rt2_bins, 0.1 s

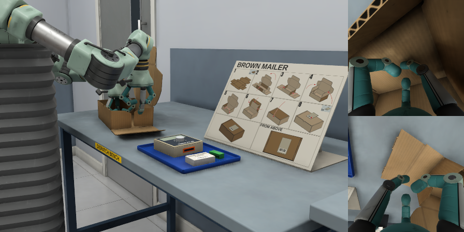R 482 -110 890, 0 7 -100, -5 100 7, 10, tips 0 1 146, 16 10 108, -16 9 108. L 459 178 810, 1 -10 -100, -3 100 -10, 14, tips 0 -6 141, 17 -9 108, -17 -10 109. Base. Camera 187 -1342 1125, 32 93 -20, 95 -32 0

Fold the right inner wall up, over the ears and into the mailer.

0 128 127 128 128 128 128 238 128 128 128 128 128 128 128 128 128 128 128 128 128 128 128 194 128 128 128 128 128 128 128 128 128 128 128 128
